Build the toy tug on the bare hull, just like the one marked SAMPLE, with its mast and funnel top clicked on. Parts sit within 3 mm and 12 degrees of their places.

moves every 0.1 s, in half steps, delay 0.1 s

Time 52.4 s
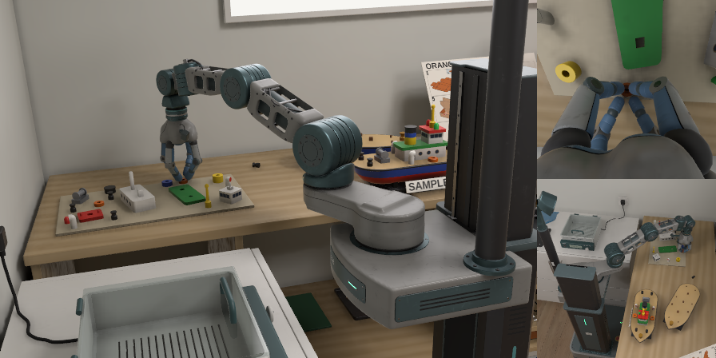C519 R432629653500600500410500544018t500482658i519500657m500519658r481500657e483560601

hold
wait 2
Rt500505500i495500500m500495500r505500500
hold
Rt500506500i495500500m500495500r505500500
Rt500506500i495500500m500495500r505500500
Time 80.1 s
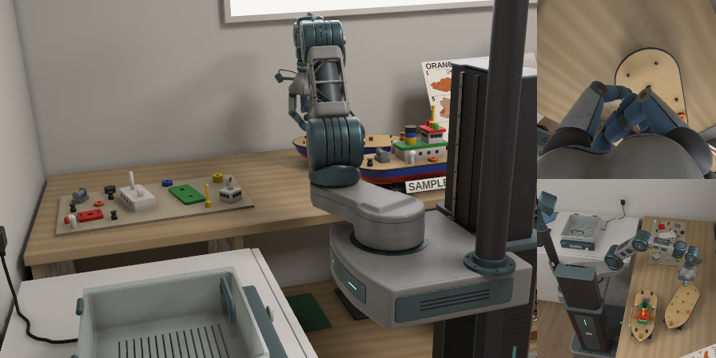C519 R525604678500600500598500519005t500491656i477500597m500515660r514500630e528537606

R514508496509502500500
R505502496520500502500
R499500493532500504500
R499502493540500506500
R501502494546500507500t500498502m500496498
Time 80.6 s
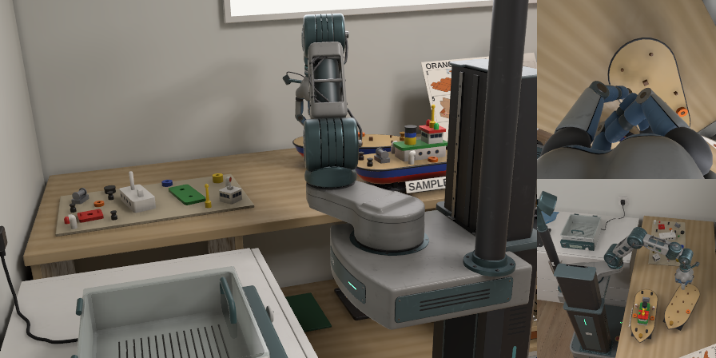C519 R528607677498599513599500516002t500492655i477500597m500514660r514500630e528531597

R501502494552500508500
R500502491554500509500
R499502490554500509500
R499504493555498508500
R501506494555498508500
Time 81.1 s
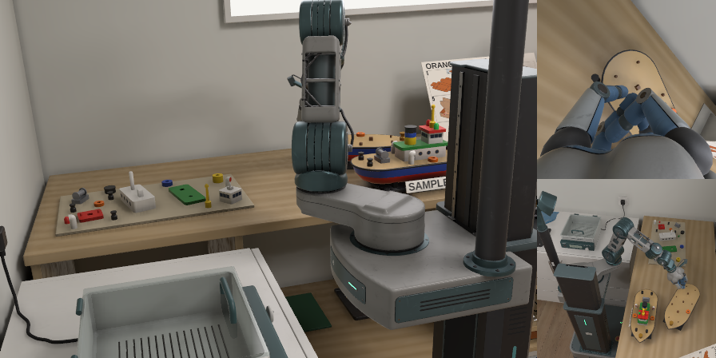C519 R528607676490579560599500516000t500491657i477500597m500510658r514500630e525523573

R501506494556500510500
R501506494554500509500
R500506496550500509500
R500506496544500508500e545532550
R504506497536500506500
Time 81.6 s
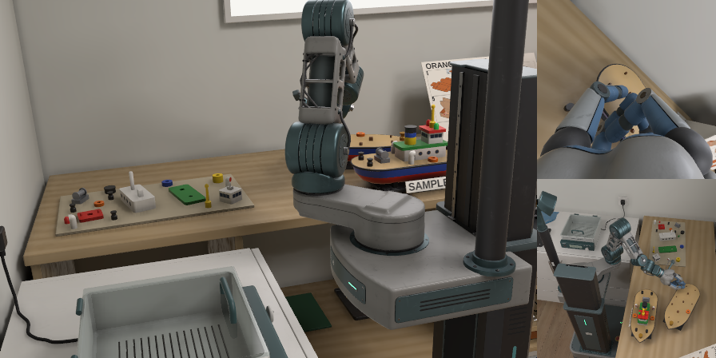C519 R528608676485542589599500516000t500491657i477500597m500510658r514500630e532526577

R501506498528500504500
R504516502515500502500
R501528503
R499526502
R500520500
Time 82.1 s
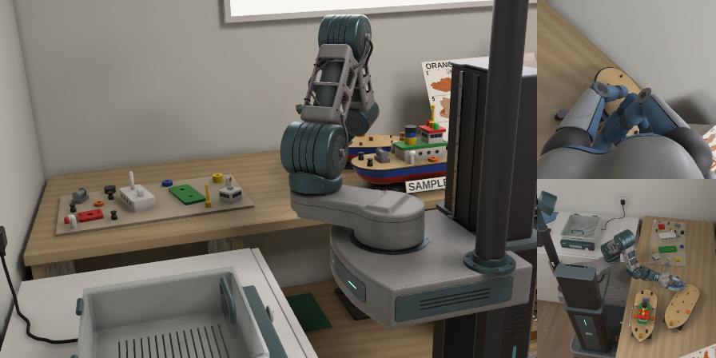C519 R528611675485527595599500516000t500491657i477500597m500510658r514500630e540534586

R500512500
R500510500
hold
hold
hold
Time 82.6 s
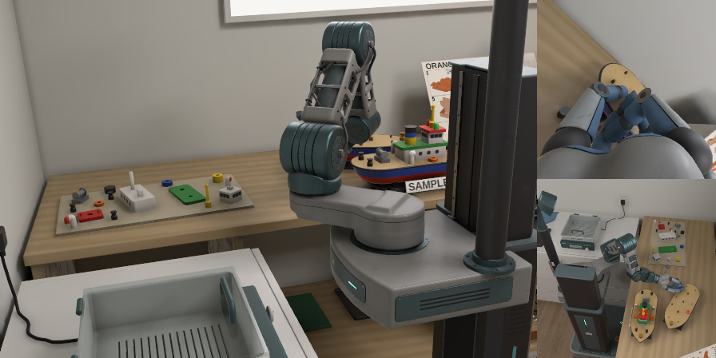C519 R528614675484527595599500516000t500491657i477500597m500510658r514500630e541536587

Rt500496499m500503500
hold
hold
Rt500496500m500503500
Rt500495500m500503500
Rt500494501
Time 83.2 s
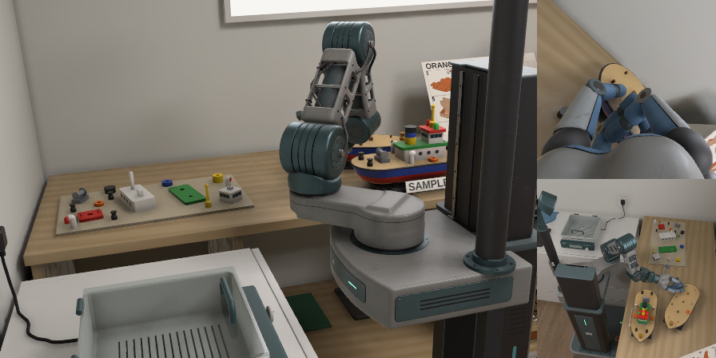C519 R528614675484527595599500516009t500485656i477500597m500513658r514500630e541536587

Rm500503500
Rm500503500
hold
Rm500503500
Rm500503500
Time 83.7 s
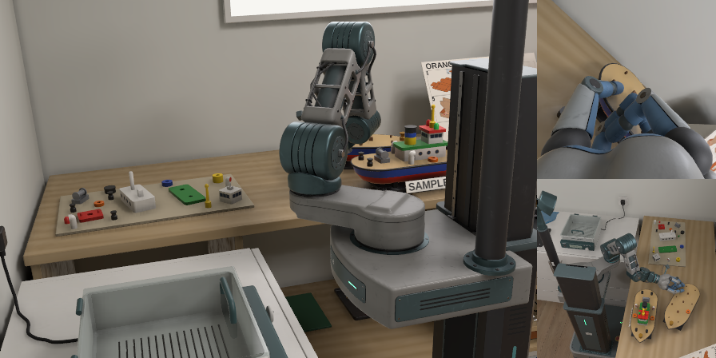C519 R528614675484527595599500516018t500480657i477500597m500517658r514500630e541536587

hold
R500496500
R499480502489492499500
R497466501480486496500
R493464492470486492500
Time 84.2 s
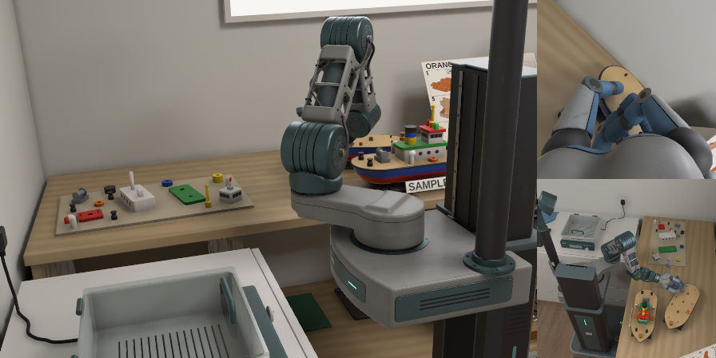C519 R528610676480534592598500522020t500480657i477500597m500520658r514500630e538530583

R483472481462490490500
R472482476457494490500
R469490474457498490500
R465494472458500488500
R464498471457502487500
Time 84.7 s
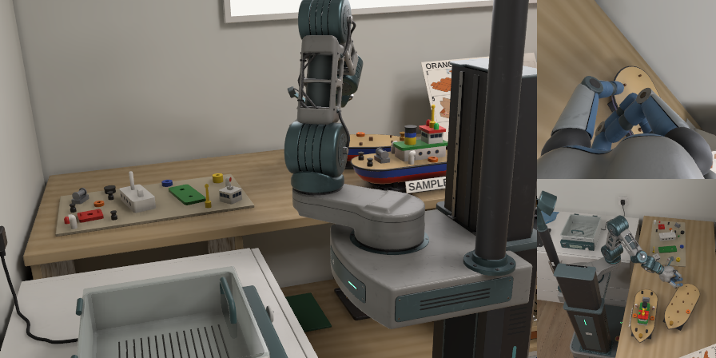C519 R521607669480566573596500527021t500480657i477500597m500520658r514500630e524521566

R466506474458502488500
R474520481465500490500
R483540489473500492500
R493556496481500494500
R497556501486500497500
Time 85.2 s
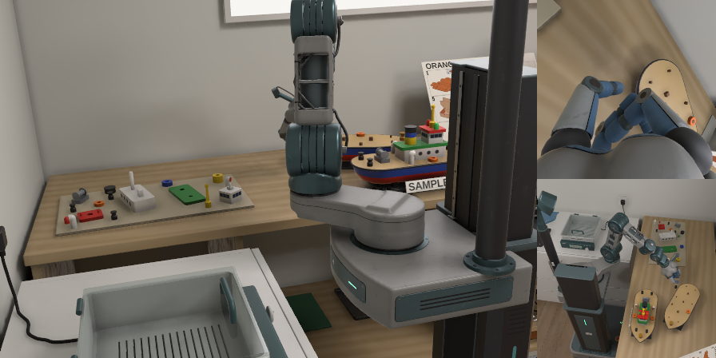C519 R516613664486584552597500526021t500480657i477500597m500520658r514500630e520522567

R501548503490500497500
R500528500494500499500
hold
hold
hold
hold
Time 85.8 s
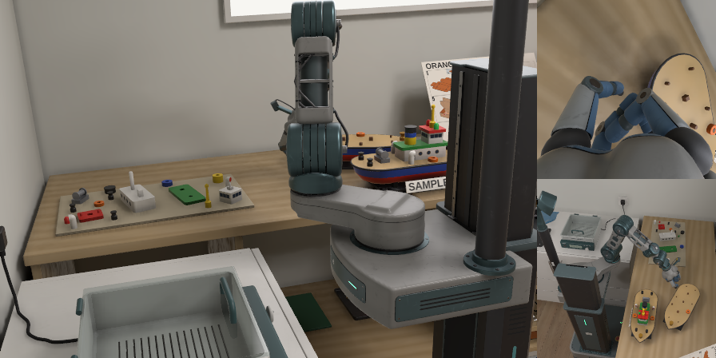C519 R516622664487588546597500526021t500480657i477500597m500520658r514500630e521524574

R500512500
R500524500
R500530500
R501528498
R501528498
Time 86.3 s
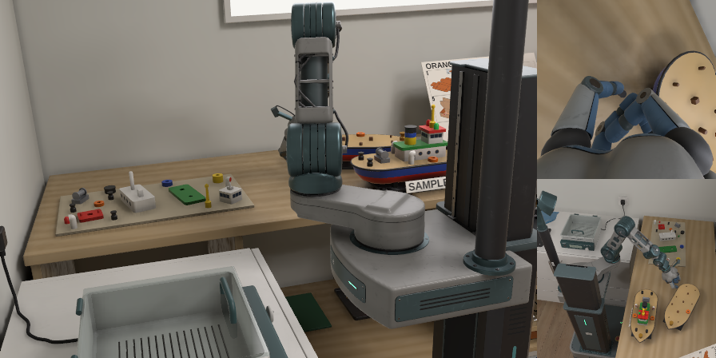C519 R516627664487588546597500526021t500480657i477500597m500520658r514500630e521525577

R500526500
R500524500
R500520500
hold
hold
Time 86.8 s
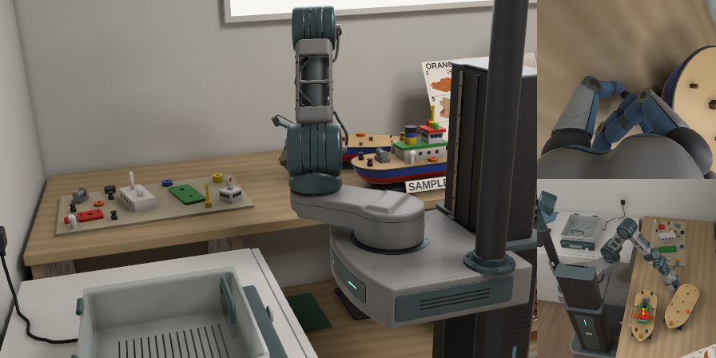C519 R516633664488588546597500526020t500480657i477500597m500520657r514500630e521527581

R498502499m500501500
hold
Rt500499500m500502500
hold
Rt500498501m500501501
hold
Rt500504500m500497500
Rt500504500m500497500
Rt500504500
Rt500504500m500497500
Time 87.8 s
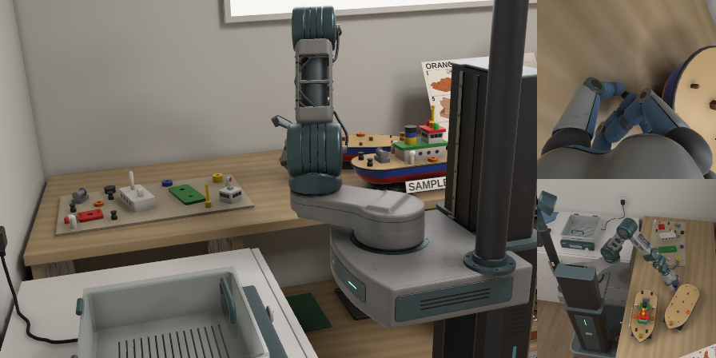C519 R515633664487588546597500526016t500483657i477500597m500518657r514500630e521527581

Rm500497500
Rt500504500
Rt500504500m500497500
hold
hold
Rt500505498m500497500
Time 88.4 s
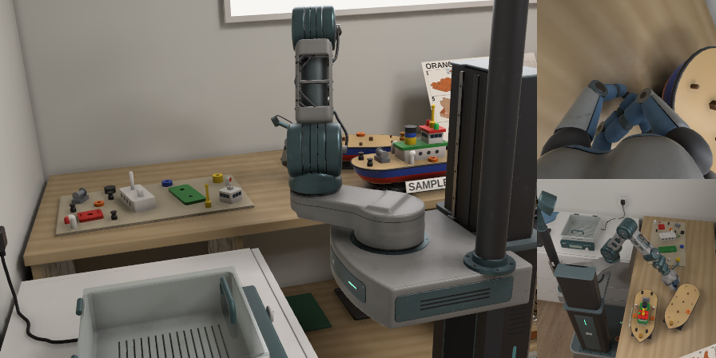C519 R515633664487588546597500526011t500487658i477500597m500517658r514500630e521527580

Rt500506498
hold
hold
Rt500507497
Rt500508496
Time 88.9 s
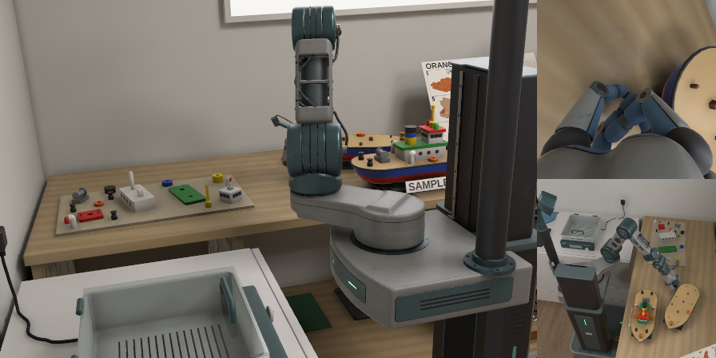C519 R515633664487588546597500526009t500488659i477500597m500516659r514500630e521527580

R500502500t500509496
R499498497
R497496494t500509495
R493496487
R487496482t500506496
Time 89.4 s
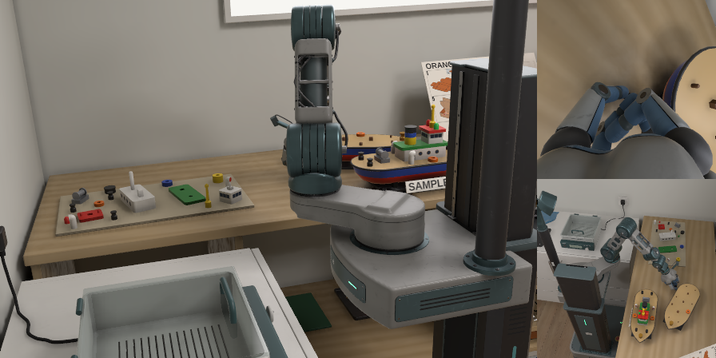C519 R514632662487588546597500526009t500493657i477500597m500520661r514500630e521526579

R487498479t500503497
R487502479t500501499
R487504482
R492506486
R495508493
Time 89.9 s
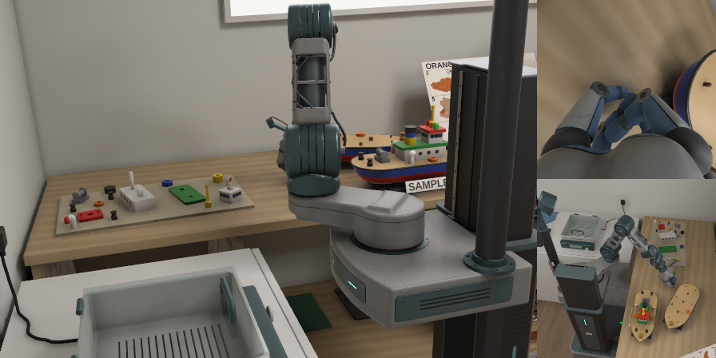C519 R511632657487588546597500526009t500491657i477500597m500520660r514500630e519525575

R497508496t500499502
hold
Rt500499502
Rt500501500
Rt500503498
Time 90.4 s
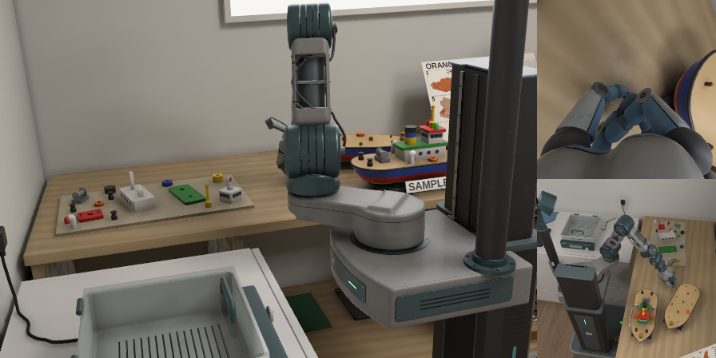C519 R511632657488587547597500526011t500489659i477500597m500518660r514500630e519525575

Rt500502498
Rt500496500m500503500
Rt500496500
Rt500496500
Rt500496500m500503500
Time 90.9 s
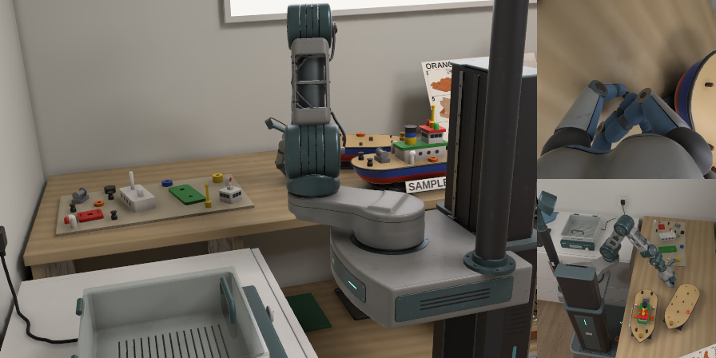C519 R511632657488587547597500526015t500486659i477500597m500519659r514500630e518525575

R499506497
Rt500496499m500503500
Rt500496499m500504501
Rm500506502
Rt500494500m500507502
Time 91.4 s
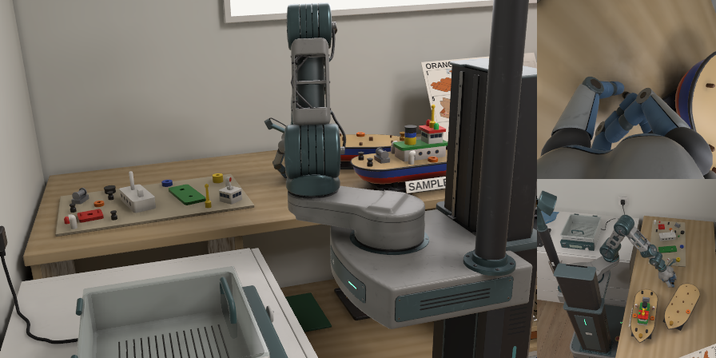C519 R511633657488587547597500526022t500480658i477500597m500521659r514500630e518525575

Rt500492501
Rt500493502
hold
hold
R504488497t500506499i518500542m500498499r466500528
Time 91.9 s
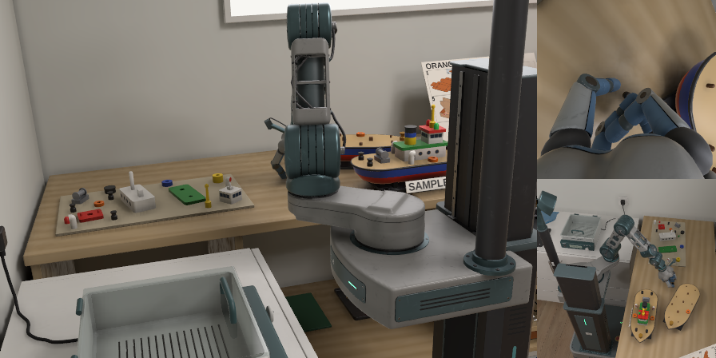C519 R511633657487587547597500526031t500473659i477500597m500523659r514500630e518525575

R505468496t500506497i547500560m500494497r467500527
R504454497494500499500t500511495i545500557m500485493r477500519
R500460496486500497500t500502500i538500541m500499499r486500507
R498470508476500494500t500499501i518500513r493500503
R499480511465500490500r494500502
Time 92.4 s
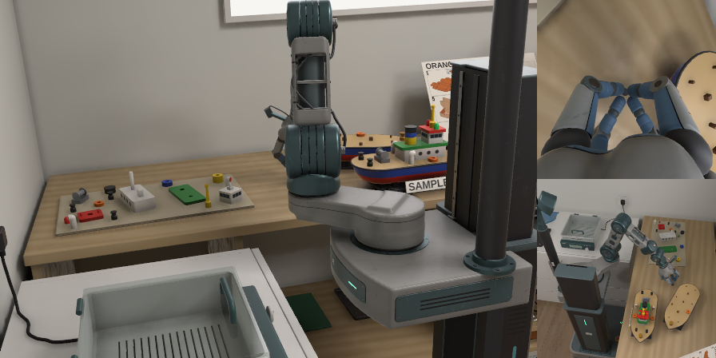C519 R511624656489591540597500526016t500481656i517500655m500516655r483500656e518523570

R499484513458500488500
R498486512458502488500
R499488511460502489500
R500490509465500492500
R501494507480500496500
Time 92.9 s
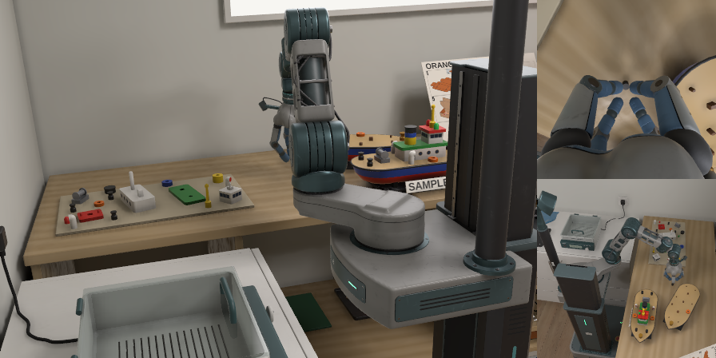C519 R511620658499600503597500525023t500479657i520500657m500521657r479500658e518529588

hold
R499500497
hold
hold
hold
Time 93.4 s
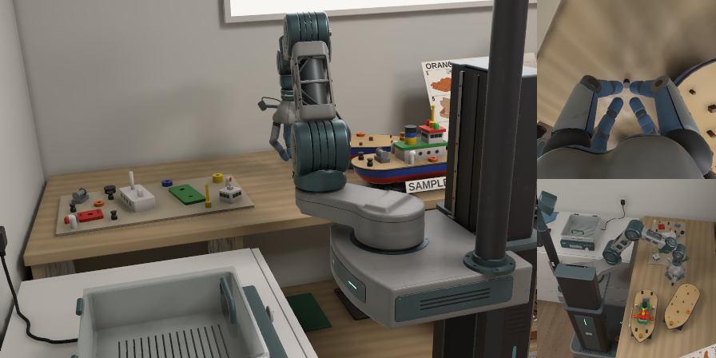C519 R511620658500600500597500525023t500479657i520500657m500521657r479500658e518530590

hold
R501514498500498500500
R501530498500494500500
R501544498500492500500
R503550499500494500500
R503544499500496500500
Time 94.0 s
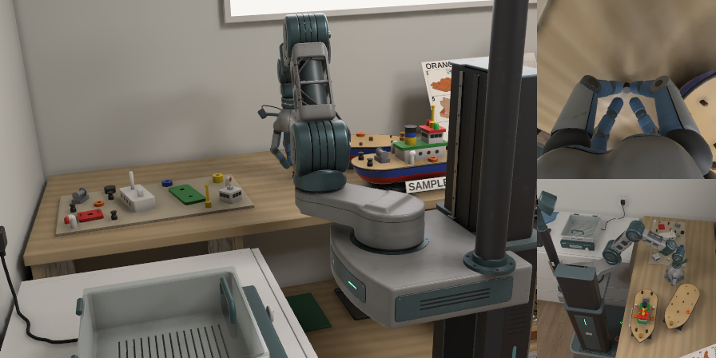C519 R512628658500600500596500529023t500479657i520500657m500521657r479500658e517532593

R500532500
R498516499
hold
R500500500
hold
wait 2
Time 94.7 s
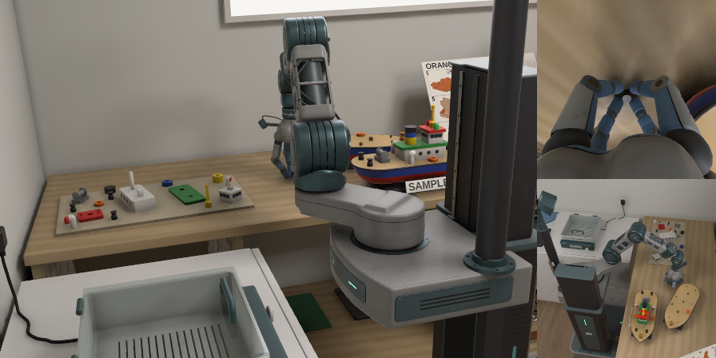C519 R511633658500600500595500530023t500479657i520500657m500521657r479500658e517534594

Rt500504500i495500500m500496500r505500500
hold
Rt500504500i495500500m500496500r505500500
Rt500505500i495500500m500495500r505500500
Ri495500500r505500500
Rt500505500i495500500m500495500r505500500
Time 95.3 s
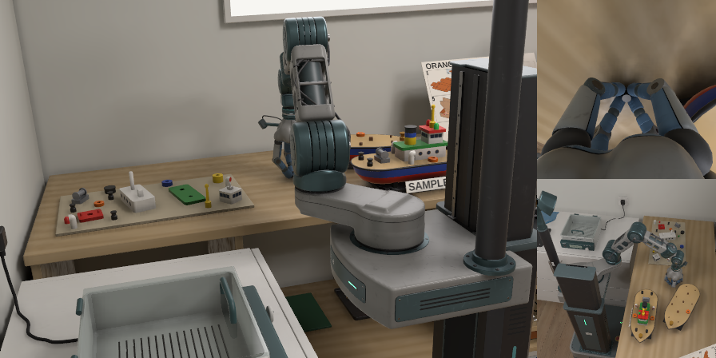C519 R511633658500600500595500530012t500485657i514500658m500516658r485500658e517533594

Rt500501500i498500499m500499499r502500499
Rt500503498i494500496m500494497r507500496
Rt500506496i489500493m500489494r512500493
Rt500508495i487500492m500487493r514500492
Rt500507496i487500493r513500493
Ri488500494
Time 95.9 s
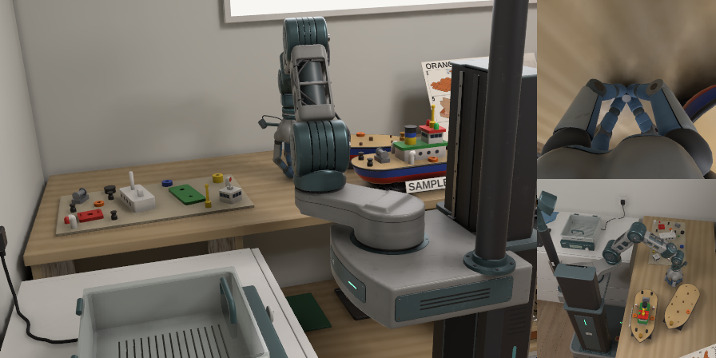C519 R511633658500600500595500530008t500487656i513500657m500514657r486500657e517534594

Rt500506497
hold
hold
R501480503
R503460506500502500500
R508438518500504500500
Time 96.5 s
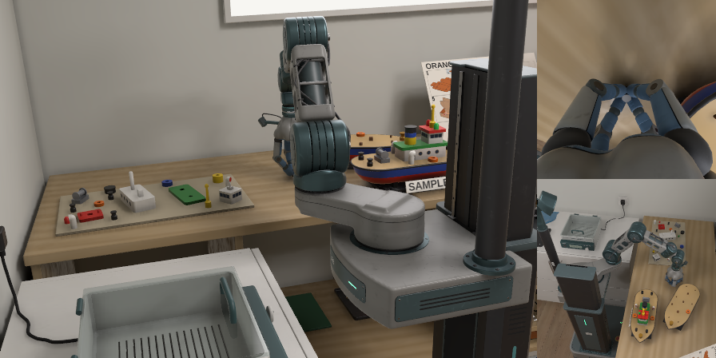C519 R512628658500600500595500530008t500487656i513500657m500514657r486500657e517533593

R515424536500504500500
R522418560500506500500
R526420576500510500500
R529444580500510500500
R527472575500508500500
